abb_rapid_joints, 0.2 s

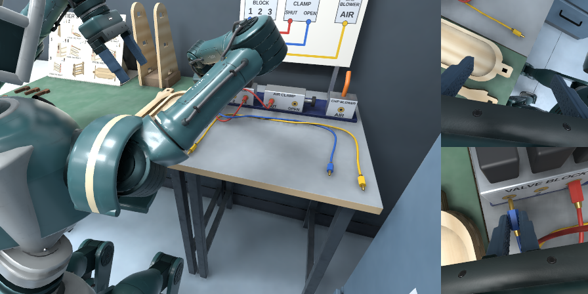R joints -49 142 45 98 -91 58 62, 577 -258 900, 50 -14 -86, -13 -99 9, 14. L joints 109 4 -57 96 -74 95 -161, 306 -109 1089, 5 -44 -90, -99 -13 0, 110. Torso joints 234. Base. Camera -222 -443 1288, 78 18 -60, 21 -98 -1
T_ROB_R: MoveAbsJ [-48.8,141.8,44.7,98.3,-91.1,57.8,62.0], vmax, fine, tool0;
T_ROB_R: g_MoveTo 14.5;
T_ROB_L: MoveAbsJ [108.5,4.1,-56.9,96.0,-73.9,95.2,-161.3], vmax, fine, tool0;
T_ROB_L: g_MoveTo 110.0;
Set_torso [233.8];
Set_base [0.0,0.0,0.0];

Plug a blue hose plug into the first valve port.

T_ROB_R: MoveAbsJ [-49.6,142.6,45.0,96.1,-90.3,57.4,60.6], vmax, fine, tool0;
T_ROB_R: g_MoveTo 0.0;
T_ROB_L: MoveAbsJ [108.5,4.1,-56.9,95.9,-73.8,95.2,-161.4], vmax, fine, tool0;
Set_base [0.1,0.0,0.0];
